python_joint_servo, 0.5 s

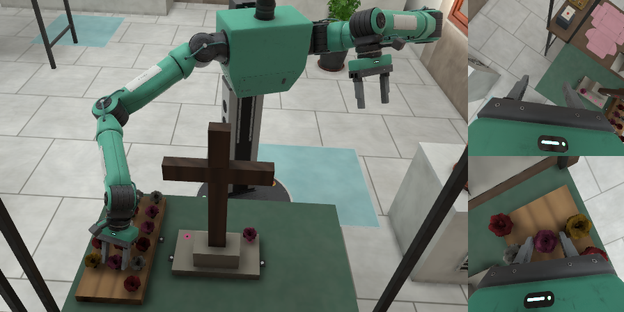R joints 39 65 -43 74 -125 65 -138, 639 -665 865, 34 -25 -91, -59 -81 0, 54. L joints 116 29 -87 97 -94 94 72, 633 99 1303, 50 5 -87, 9 -100 0, 72. Torso joints 677. Base. Camera 1352 -564 1845, -72 26 -65, 31 95 4
right.servo_j([0.684, 1.127, -0.753, 1.292, -2.185, 1.128, -2.400])
right.gripper.move(0.054)
left.servo_j([2.029, 0.506, -1.515, 1.693, -1.644, 1.641, 1.261])
left.gripper.move(0.072)
torso.move(0.677)
base.move(0.000, 0.000, 0.000)

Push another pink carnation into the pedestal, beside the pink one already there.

right.servo_j([0.682, 1.127, -0.754, 1.294, -2.190, 1.124, -2.397])
right.gripper.move(0.026)
